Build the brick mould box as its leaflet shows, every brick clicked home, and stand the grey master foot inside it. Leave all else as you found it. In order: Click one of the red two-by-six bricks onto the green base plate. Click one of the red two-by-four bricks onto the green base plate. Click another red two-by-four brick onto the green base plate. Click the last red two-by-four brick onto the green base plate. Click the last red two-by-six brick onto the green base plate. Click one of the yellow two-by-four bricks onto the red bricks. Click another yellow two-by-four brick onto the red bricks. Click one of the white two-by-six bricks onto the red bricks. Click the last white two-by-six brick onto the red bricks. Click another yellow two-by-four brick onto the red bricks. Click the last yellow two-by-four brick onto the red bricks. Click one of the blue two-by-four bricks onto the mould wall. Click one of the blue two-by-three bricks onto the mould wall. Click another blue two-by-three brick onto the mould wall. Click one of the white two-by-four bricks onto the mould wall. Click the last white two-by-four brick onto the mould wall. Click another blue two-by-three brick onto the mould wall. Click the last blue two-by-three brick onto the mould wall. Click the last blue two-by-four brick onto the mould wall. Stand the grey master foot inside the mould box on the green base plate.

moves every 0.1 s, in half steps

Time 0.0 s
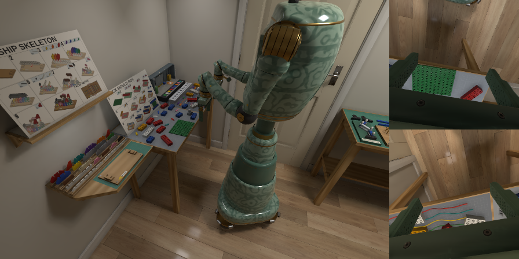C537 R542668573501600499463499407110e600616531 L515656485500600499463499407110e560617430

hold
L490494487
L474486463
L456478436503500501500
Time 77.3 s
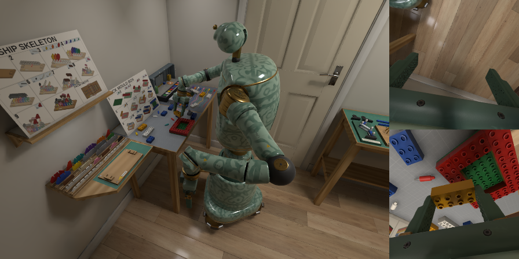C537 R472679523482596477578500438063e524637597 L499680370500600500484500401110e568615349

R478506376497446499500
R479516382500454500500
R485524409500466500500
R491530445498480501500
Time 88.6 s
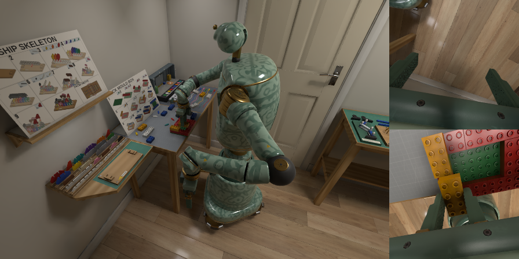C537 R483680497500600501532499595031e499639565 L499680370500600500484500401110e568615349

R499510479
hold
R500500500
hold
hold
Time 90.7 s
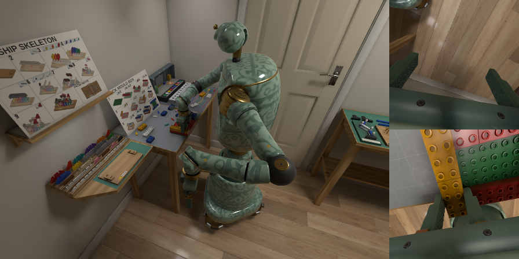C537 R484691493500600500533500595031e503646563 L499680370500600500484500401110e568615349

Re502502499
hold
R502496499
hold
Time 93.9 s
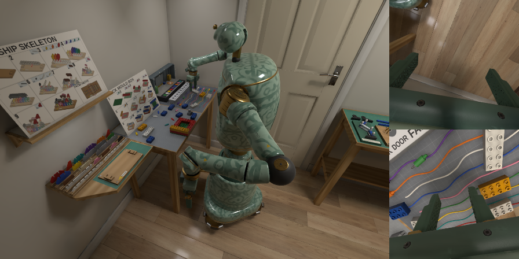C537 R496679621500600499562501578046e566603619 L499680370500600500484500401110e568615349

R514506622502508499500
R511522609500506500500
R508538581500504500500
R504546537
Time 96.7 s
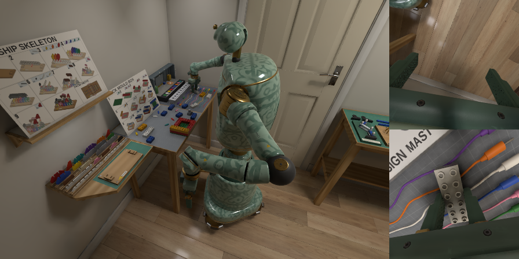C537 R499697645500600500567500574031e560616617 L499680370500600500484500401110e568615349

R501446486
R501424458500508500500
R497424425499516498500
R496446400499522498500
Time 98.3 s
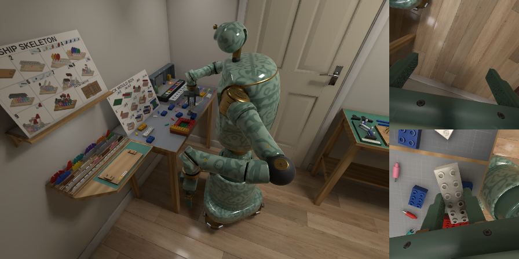C537 R495679551500600500600500499031e541628610 L499680370500600500484500401110e568615349

R495500373498534501500
R494500376498532501500
R495500373497530499500
R496502379497526499500e408520411
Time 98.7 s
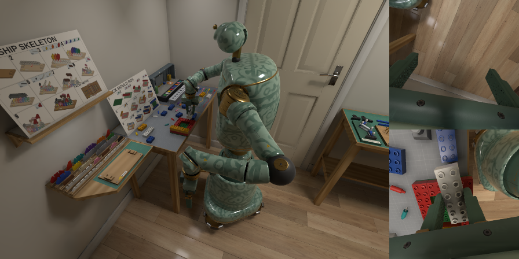C537 R493679523500600500597500477031e517635594 L499680370500600500484500401110e568615349

R496506391498522501500e426518411
R496512419498516501500e454516430
R498514450497508499500e479516457
R500510477497504499500e493512481
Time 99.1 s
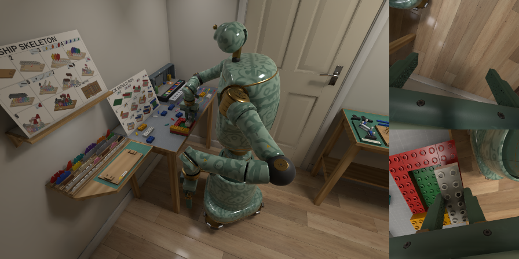C537 R493681508500600500595500468031e506638579 L499680370500600500484500401110e568615349

Re500504496
hold
hold
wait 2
R501500502
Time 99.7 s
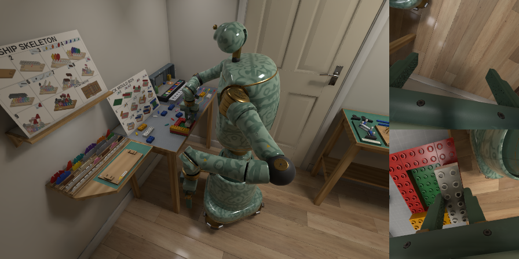C537 R493682507500600500594500467031e506639578 L499680370500600500484500401110e568615349

hold
hold
hold
R501508502502500499500
R503516501504500500500
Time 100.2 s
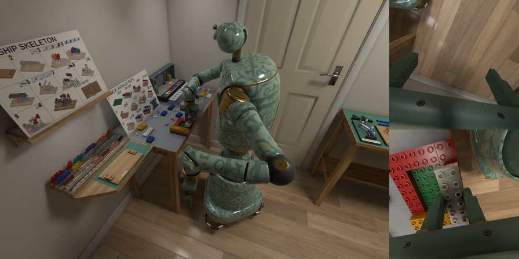C537 R493683508500600500594500467031e506639578 L499680370500600500484500401110e568615349

R502524499
R502530499
R499524498
R499516498
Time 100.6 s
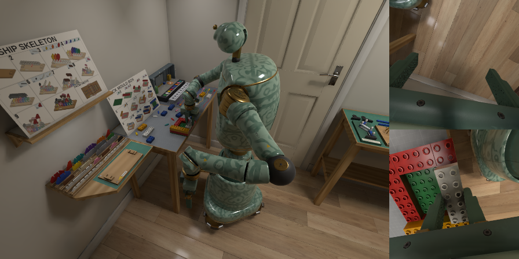C537 R493688507500600502594500467031e508643577 L499680370500600500484500401110e568615349

R499508498
R500506500
R500512500
R500518500
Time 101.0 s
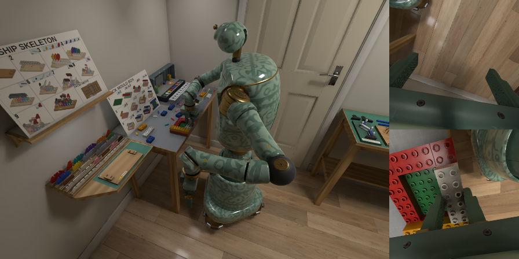C537 R493689507500600501594500467031e509643577 L499680370500600500484500401110e568615349

R500524500e517522497
R500530500
R501526502
R501516502
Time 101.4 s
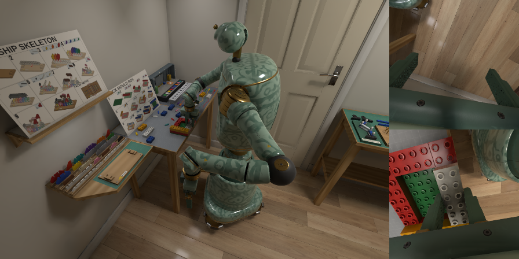C537 R493691507500600501595501467031e510645576 L499680370500600500484500401110e568615349

R501506502
R501498502
R501496502
hold
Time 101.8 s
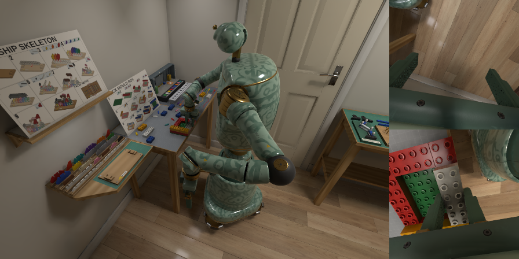C537 R493691507500600501595500467031e510645577 L499680370500600500484500401110e568615349

hold
hold
R500498500500500500510
hold
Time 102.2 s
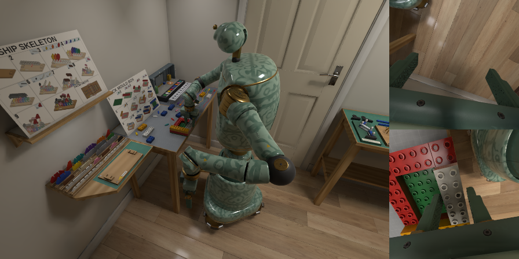C537 R493690507500600501594500467041e510645577 L499680370500600500484500401110e568615349

R502498499
hold
R500490500
R500474500498500501500
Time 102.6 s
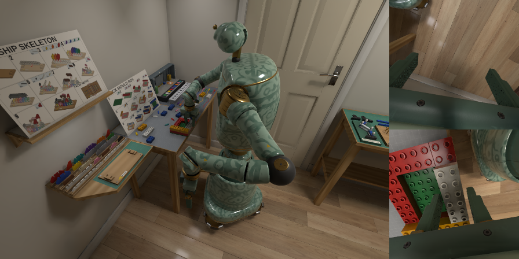C537 R493689507500600501594500467041e509644577 L499680370500600500484500401110e568615349

R500464500
R500468500497502499500
R502476499497500499466
R504490502500500500500
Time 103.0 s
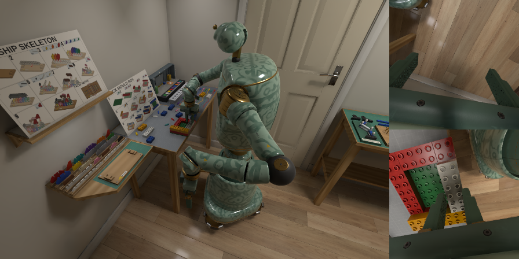C537 R493683507500600499594500467026e506639578 L499680370500600500484500401110e568615349

R504498502
hold
R502504499
R501516502
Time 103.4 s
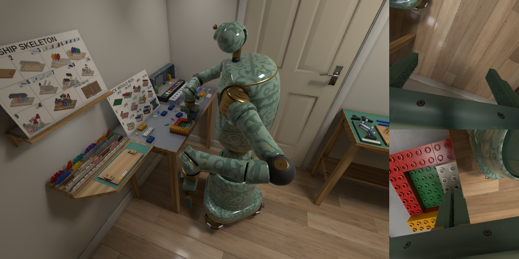C537 R493683507500600500594500467003e506639578 L499680370500600500484500401110e568615349

R501522502e515522498
R500518500e514522496
R500516500
R500520500
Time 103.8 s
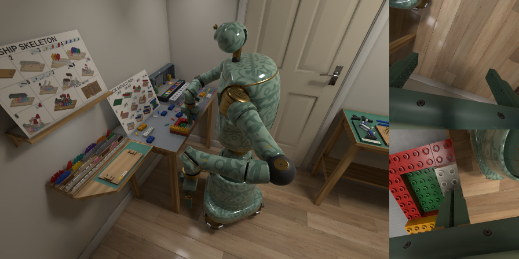C537 R493686507500600500594500467003e509643578 L499680370500600500484500401110e568615349

R500526500
R500530500
R500532500
hold
R500526500
R501514502
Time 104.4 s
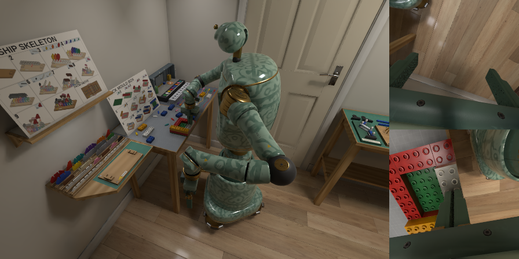C537 R493686507500600500594500467003e508643578 L499680370500600500484500401110e568615349

R500502500
R502486499
R502480499
R502486499
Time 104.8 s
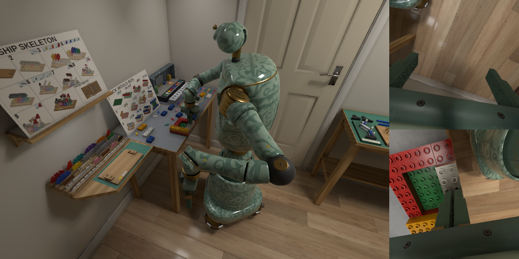C537 R493685507500600500594500467003e507640578 L499680370500600500484500401110e568615349

hold
hold
hold
R501478502
R501456502
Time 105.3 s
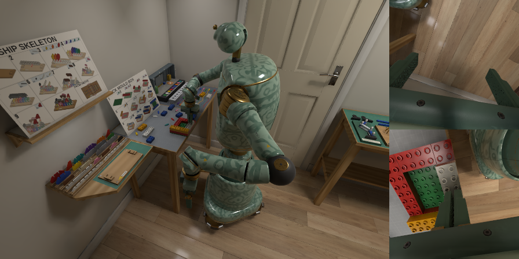C537 R493682507500600500594500467003e506638578 L499680370500600500484500401110e568615349

R500454500e479466501
R500462500e483474499
R500476500
hold
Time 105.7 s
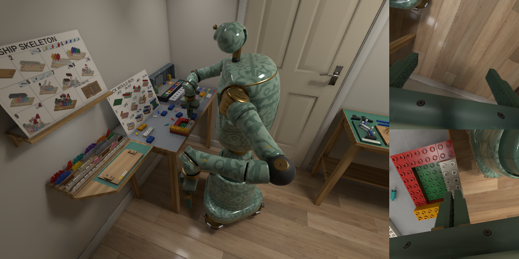C537 R493674507500600500594500467003e502632578 L499680370500600500484500401110e568616349

hold
hold
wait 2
B498505502
B495514506
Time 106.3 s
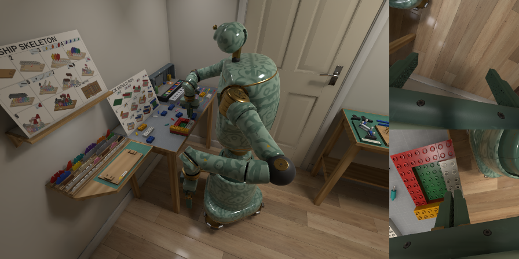C537 R493674507500600500594500467003e502632577 L499680370500600500484500401110e568615348

B491523510
B489530513
B487534515
B487534516
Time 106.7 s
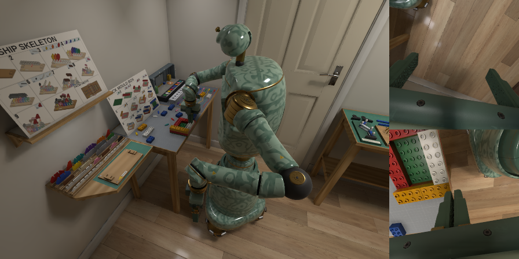C537 R495674490500600500596500471003e501632562 L506680354500600500488500401110e576615336

B488532515
B490527512
B493519508
B497510504
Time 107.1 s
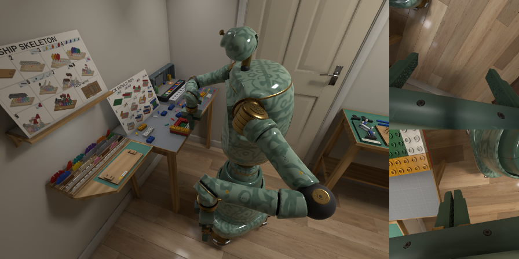C537 R497674475500600500597500474003e500632547 L513681338500600500492500400110e584616323

hold
hold
hold
hold
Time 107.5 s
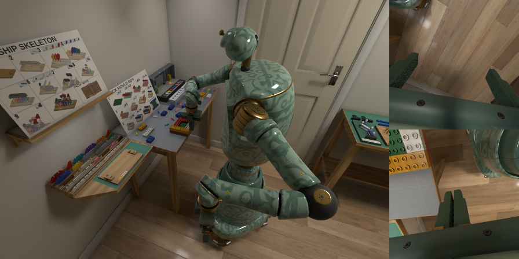C537 R497674475500600500597500474003e500632546 L513680338500600500492500400110e584616323

hold
hold
R473500509
R444498517500502500540
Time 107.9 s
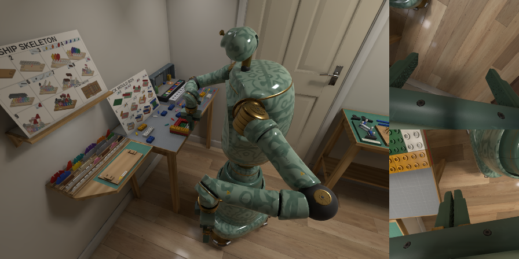C537 R495674475500600500597500474003e500632547 L513680338500600500492500400110e584615323

R413498527500504500540e508502512
R386500536500504500535e504506505
R376500538e500504496
R374498539499504503500e492502484
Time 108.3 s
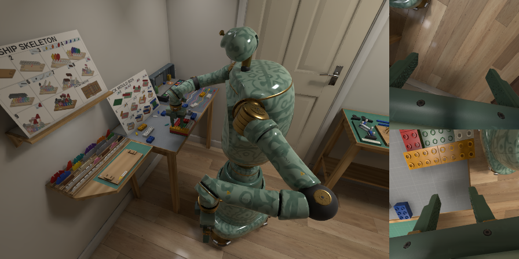C537 R475674481501600500596499472046e501632547 L513680338500600500492500400110e584616323

R376498538500506504500e487500473
R374500539501506502500e480498463
R372504538501504502500
R375514537502504504500
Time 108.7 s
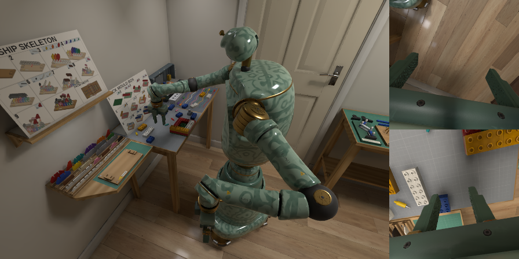C537 R444674490502600500595498468046e496631539 L513680338500600500492500400110e584616323

R393538532500504504500
R417562525
R450562516502502504500
R478546506
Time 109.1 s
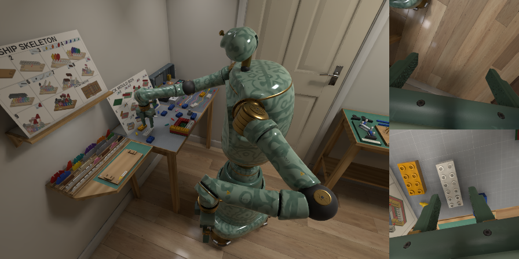C537 R426686496502600500594498466046e492630525 L513680338500600500492500400110e584616323

R492526502
hold
hold
hold
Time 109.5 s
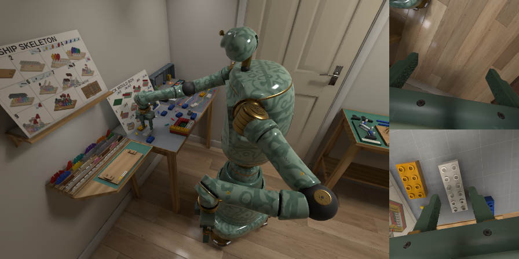C537 R425689496500600500594500466046e492631524 L513680338500600500492500400110e584616323

R502508499
R502516499
R502526499
R501532502
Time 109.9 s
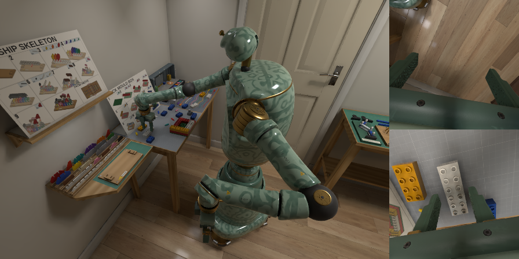C537 R425691496500600500594500466046e492632523 L513680338500600500492500400110e584616323

R500526500
R500516500
R500508500
hold
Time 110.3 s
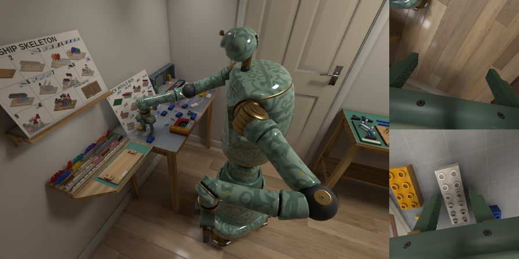C537 R425697496500600500594500466046e492633521 L513680338500600500492500400110e584616323

hold
R502498499498500501460
R503498501498500501460
R501498502500500500465
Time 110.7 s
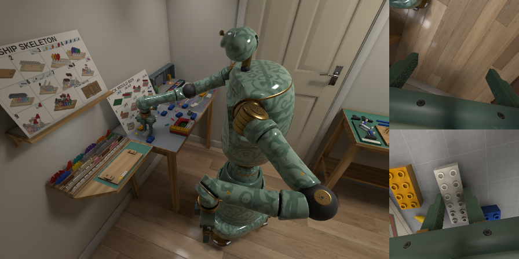C537 R425697496500600500594500466031e493634522 L513680338500600500492500400110e584616323

R500500500
hold
hold
hold
R504476503
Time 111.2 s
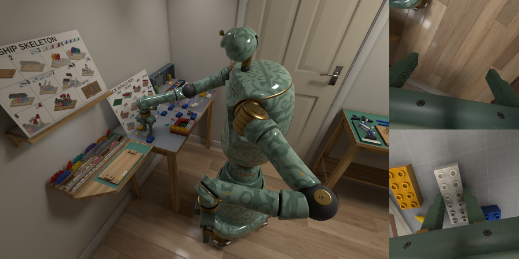C537 R425697496500600500594500466031e493633522 L513680338500600500492500400110e584616323

R511452504
R533432513
R559424525
R585442536e539506599
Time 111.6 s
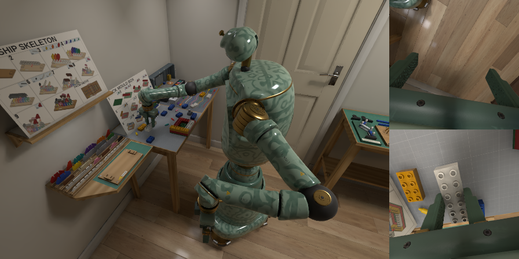C537 R432683499499600500594501466031e496635534 L513680338500600500492500400110e584616323

R602466544501498497500
R611486546
R611500546
R603506543
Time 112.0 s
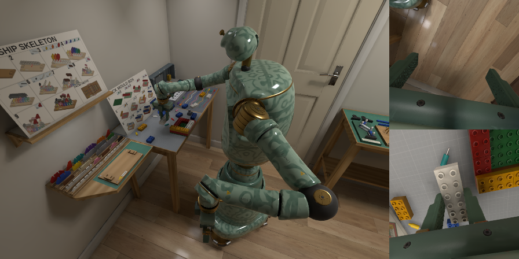C537 R454679509498600500594502467031e509636556 L513680338500600500492500400110e584615323

R595508538
R570512528
R541516516
R519510506
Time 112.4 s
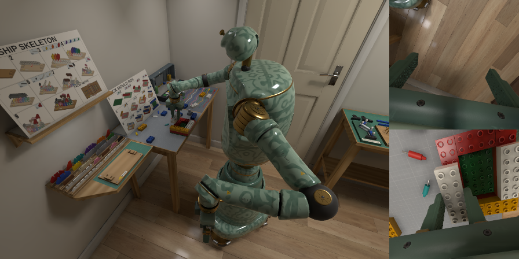C537 R469681515499600500594501467031e520636567 L514680338500600500492500400110e584615323

hold
hold
R500500500
R500502500
R501508502e505514496
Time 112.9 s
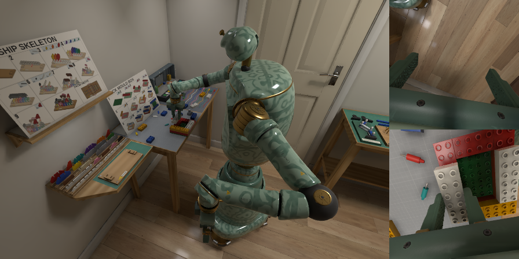C537 R470682515500600500594500467031e520636567 L513680338500600500492500400110e584615323

R499516503500498500500e506518495
R498526501
R499530498
R499524498
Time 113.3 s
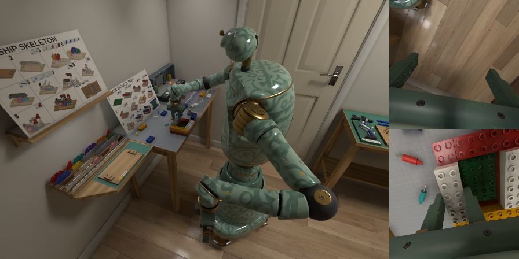C537 R470686515500600500595500467031e522640566 L513680338500600500492500400110e584616323

R499516498
R499508498
R502506499
R502512499
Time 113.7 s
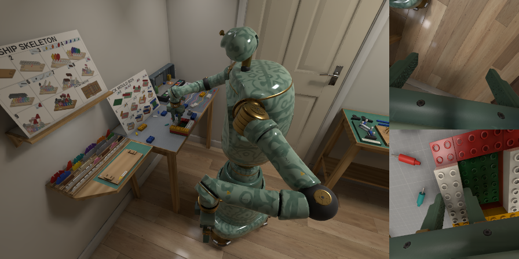C537 R470689515500600500595500467031e522641565 L514680338500600500492500400110e584616323

R502518499
R502524499
R500528500
hold
